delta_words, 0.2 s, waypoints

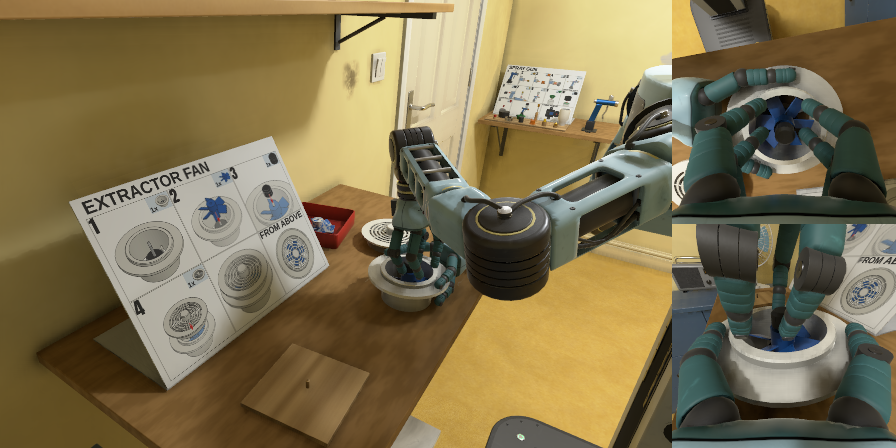R 163 477 734, -81 11 -58, -59 -1 81, 112, tips 20 -68 130, 19 71 129, -19 70 130, -19 -70 129. L 165 439 713, 14 98 -13, -68 0 -74, 35, tips 19 26 131, 19 -26 131, -19 -26 131, -19 26 131. Base. Camera 520, 1 45 89, 100 -2 0

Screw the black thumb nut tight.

R down 5 tipaway 0t498500500i500500500m500501500r500500500 L right 2 away 4 ccw 18 close 1m500500500r500500500 B500500500
